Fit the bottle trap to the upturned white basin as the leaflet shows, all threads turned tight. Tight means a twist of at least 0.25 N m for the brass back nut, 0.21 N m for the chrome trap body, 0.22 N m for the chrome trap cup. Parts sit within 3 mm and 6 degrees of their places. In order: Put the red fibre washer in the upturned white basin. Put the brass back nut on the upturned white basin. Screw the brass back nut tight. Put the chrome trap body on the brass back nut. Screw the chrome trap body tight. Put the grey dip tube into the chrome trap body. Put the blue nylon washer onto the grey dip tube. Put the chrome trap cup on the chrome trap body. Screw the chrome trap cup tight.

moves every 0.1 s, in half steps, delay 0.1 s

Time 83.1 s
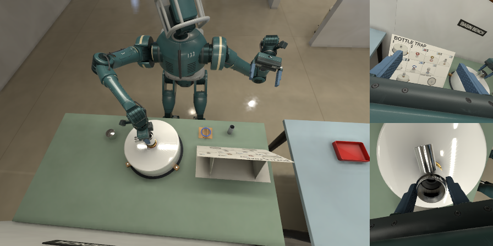C561 R447702346500600500495500600058e405634407 L585648385473524407404485524110e617706452

R502502501500604500500
R502502501500566500500
R502502501500526500500
hold
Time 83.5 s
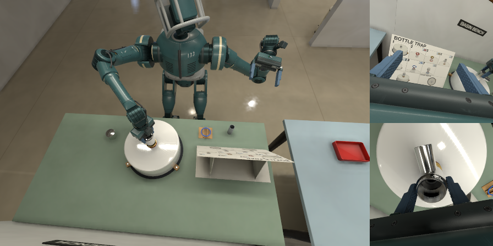C561 R447702346500600500559500581058e408630408 L585648385473524407404485524110e617706452

hold
R502502501500498500512
hold
hold
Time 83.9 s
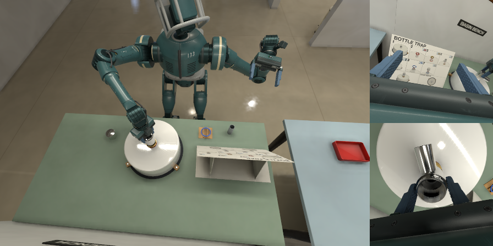C561 R447702346500600500561500579061e408630408 L585648385473524407404485524110e617706452

hold
R500498500
R500490500
R498482499500492500500
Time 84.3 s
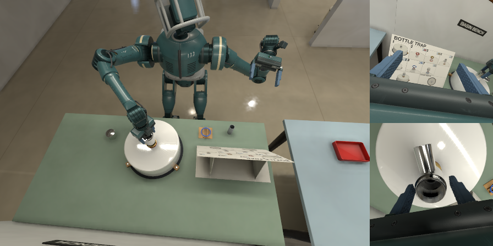C561 R447702346500600500560500580070e408630408 L585648385473524407404485524110e617706452

R498486499500454500500
R500494500500414500500
R500500500500392500500
R500500500500386500500
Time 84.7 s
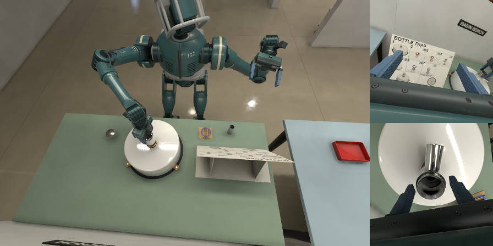C561 R447699346500600500523500597070e407631408 L585648385473524407404485524110e617706452

R500500500499386502500
R500502500499386502500e492512499
R500502500500386500500
R500500500500384500500
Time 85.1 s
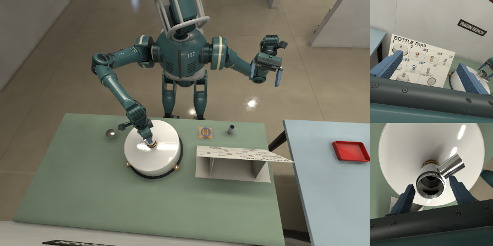C561 R447699346500600500444500583070e404635407 L585648385473524407404485524110e617706452

R500500500500386500500
R500500500499386502500
R500500500499386502500
R500500500500386500500
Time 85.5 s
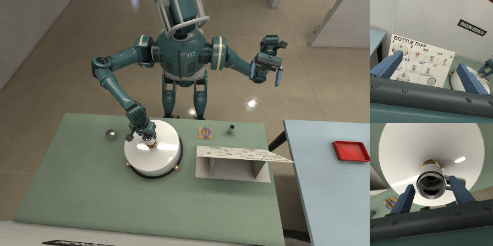C561 R447699346500600500401500516070e402639406 L585648385473524407404485524110e617706452

R500500500500386500500e494512498
R500500500500386500500
R500500500499386502500
R500500500499386502500
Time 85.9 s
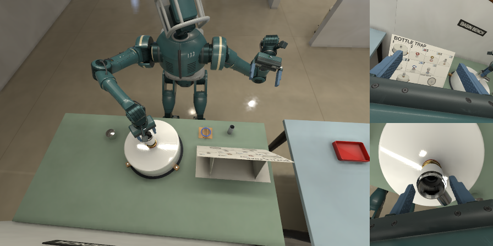C561 R447699346500600500421500438070e401642405 L585648385473524407404485524110e617706452

R500500500500386500500
R500500500502386501500e498508499
R498500499500386500500
R500500500499386502500
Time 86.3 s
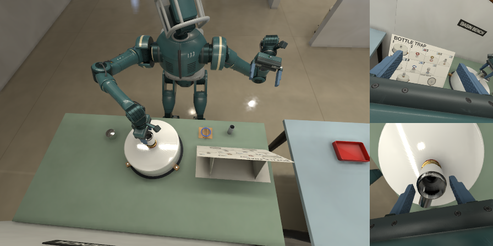C561 R447699346500600500492500400070e400645405 L585648385473524407404485524110e617706452

R500502500499386502500
R500500500499384502500
R500500500502386501500
R500500500502386501500e501506498
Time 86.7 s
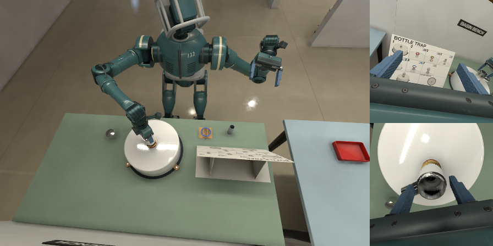C561 R447699346500600500568500426070e399647404 L585648385473524407404485524110e617706452

R500500500500386500500
R500500500500386500500
R500500500499384502500
R500500500499392502500
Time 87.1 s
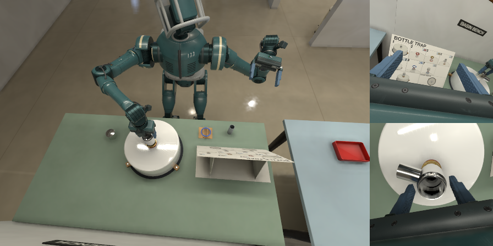C561 R447699346501600500600499499070e399649404 L585648385473524407404485524110e617706452

R502500501500432500500
R500502500500474500500
hold
R500500500500500500460
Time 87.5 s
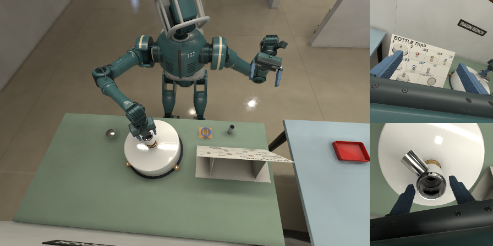C561 R447699346500600500592500540070e399651403 L585648385473524407404485524110e617706452

R500500500500502500460
R500500500500502500460
R500500500500500500460
R500500500500500500490
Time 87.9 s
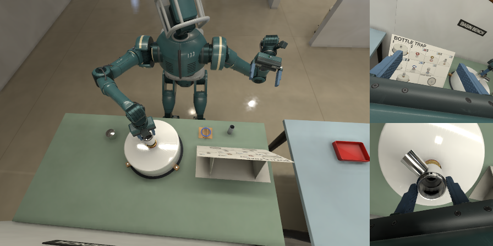C561 R447699346500600500592500539057e399651403 L585648385473524407404485524110e617706452

R500500500500500500490
R500500500500500500490
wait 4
R500500500500546500500
R500500500500592500500e504486502
R500500500500614500500
R500500500501614498500
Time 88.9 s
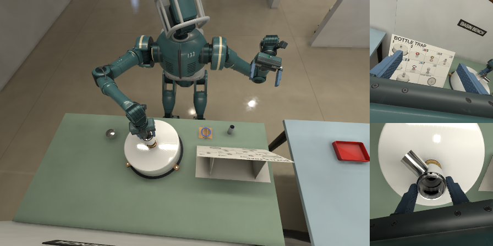C561 R447699346500600500600500509057e399650404 L585648385473524407404485524110e617706452

R500500500501614498500
R500500500501614498500
R500500500499614497500e501486503
R500500500498616499500
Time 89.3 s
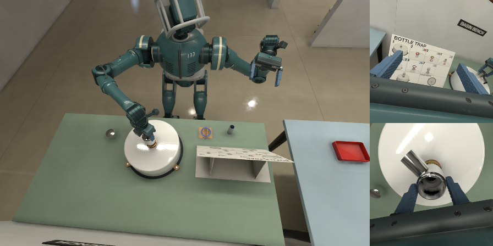C561 R447700346500600500575500434057e400648404 L585648385473524407404485524110e617706452

R500500500498614499500
R500500500499614497500
R499500502499614497500
R499500502498616499500e500484504
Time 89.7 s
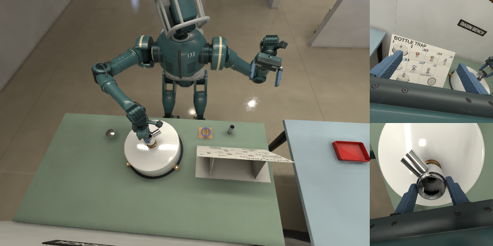C561 R447700346500600501502501400057e400646404 L585648385473524407404485524110e617706452

R499500502500616500500
R499500502500614500500
R499500502500614500500
R499500502500614500500e507480505
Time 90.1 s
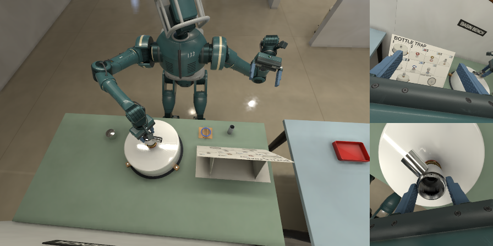C561 R447700346501600500428501431057e401643405 L585648385473524407404485524110e617706452

R499500502500614500500
R499500502500614500500
R501500503501614498500
R501500503501614498500
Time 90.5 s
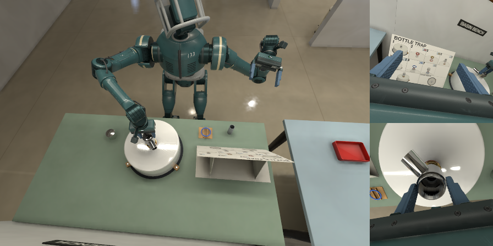C561 R447700346500600499400500506057e402640406 L585648385473524407404485524110e617706452

R501500503501614498500
R501500503501614498500e509480504
R501500503501614498500
R501500503501614498500
